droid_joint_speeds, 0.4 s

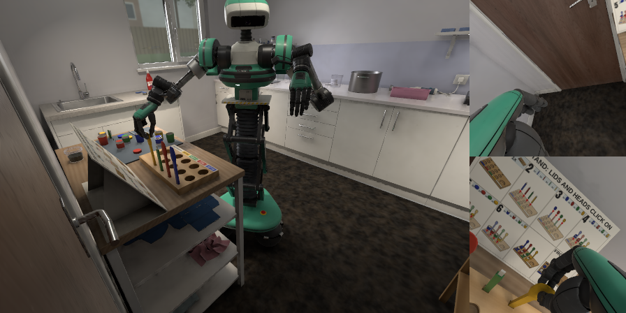R joints 34 43 -28 101 20 -89 57, 548 -323 1028, 3 -2 -100, 84 -54 4, 5, tips 15 37 124, 24 57 125, 7 56 126, -10 42 56, -22 42 51. L joints 19 40 0 132 39 -104 27, 420 267 1128, 0 0 -100, -100 0 0, 96, tips 15 12 123, 21 -106 124, 4 -106 125, -13 -107 122, -28 -104 102. Torso joints 376. Base. Camera 1271 239 1347, -86 -22 -46, -23 97 -3

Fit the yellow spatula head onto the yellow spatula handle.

[0.06, 0.00, 0.02, 0.03, 0.03, -0.08, -0.03, 0.82, 0.000, -0.018, 0.001, 0.000, 0.012, -0.002, 0.000, 0.015, 0.000, 0.000, -0.003, 0.010, -0.001, -0.003, 0.008, 0.00, 0.00, 0.00, 0.00, 0.00, 0.00, 0.00, 0.00, 0.000, 0.000, 0.000, 0.000, 0.000, 0.000, 0.000, 0.000, 0.000, 0.000, 0.000, 0.000, 0.000, 0.000, 0.000, 0.000, 0.000, 0.000, 0.000]
